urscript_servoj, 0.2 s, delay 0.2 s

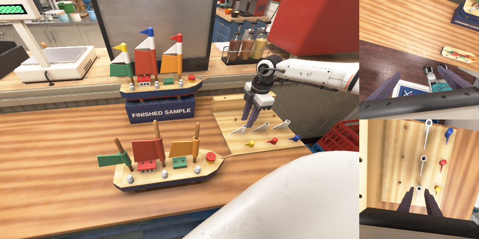R joints 99 87 -111 91 -91 79 -62, 378 -554 77, -2 -2 -100, -91 40 1, 36. L joints 151 31 -122 64 134 -115 29, 434 270 516, 0 0 -100, 0 -100 0, 128. Torso joints 364. Base. Head -32 44. Camera 140 -44 547, 61 -38 -69, -53 -85 0
servoj([1.7337, 1.5101, -1.9400, 1.5868, -1.5864, 1.3840, -1.0759]) # right
rq_move(183) # right
servoj([2.6311, 0.5337, -2.1356, 1.1172, 2.3385, -2.0155, 0.5001]) # left
rq_move(0) # left
set_torso([0.364])
set_base([0.000, 0.000, 0.0000])
set_head([-0.5628, 0.7679])

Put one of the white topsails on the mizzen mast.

servoj([1.7241, 1.5084, -1.9436, 1.5818, -1.5904, 1.3653, -1.0769]) # right
set_base([0.000, 0.000, -0.0001])
set_head([-0.5601, 0.7664])
